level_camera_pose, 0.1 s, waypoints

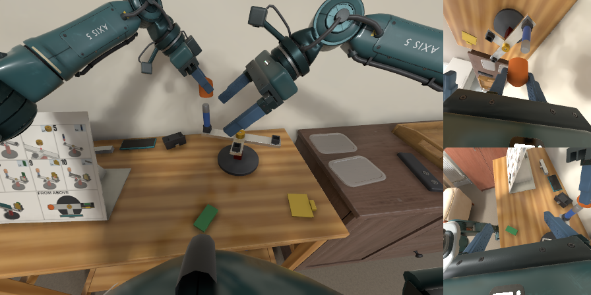R 12 183 303, -74 67 -6, -9 -1 100, 108. L -42 201 474, 55 82 16, -26 -1 96, 40. Base. Head -6 43. Camera 488, 0 68 73, 100 0 0
R503546326426567494491499600108 L489550369555582516474499596040 B500500500 E500500

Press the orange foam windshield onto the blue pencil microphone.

R503546326426567494490499600108 L488556371555582516474498596030 B500501500 E501500
